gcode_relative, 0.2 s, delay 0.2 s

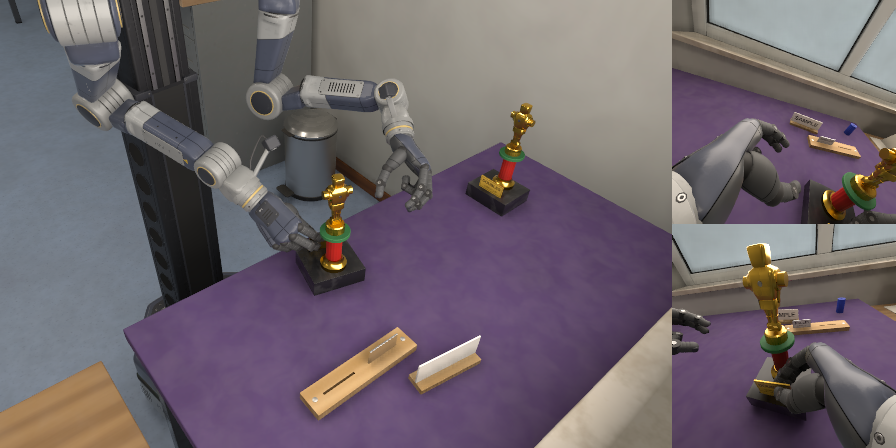R 387 1 68, 33 62 -72, 90 -43 5, 0, tips 15 40 124, 23 53 125, 7 53 125, -10 43 56, -22 41 51. L 473 138 141, 14 -81 -57, -99 -17 0, 52, tips 15 -13 124, 24 -80 126, 6 -80 125, -10 -40 66, -21 -39 60. Base. Camera 910 -579 774, -48 59 -65, 75 66 5

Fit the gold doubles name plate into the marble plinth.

T1 G91 G1 X0.5 Y0.2 Z-2.5 A2.1 B-0.7 C0.0 S0.0
T2 G91 G1 X0.0 Y0.0 Z0.0 A0.0 B0.0 C0.0 S52.3
